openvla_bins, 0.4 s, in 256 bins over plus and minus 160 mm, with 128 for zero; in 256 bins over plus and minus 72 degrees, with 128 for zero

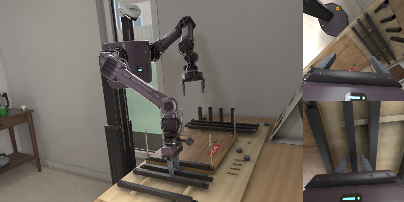R 97 297 1096, 9 97 21, -51 23 -83, 42. L 252 -50 1533, 9 97 21, 97 -14 22, 110. Base. Camera 564, -9 -97 -21

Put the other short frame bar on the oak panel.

128 128 128 128 128 128 0 128 128 128 128 128 128 255 128 128 128
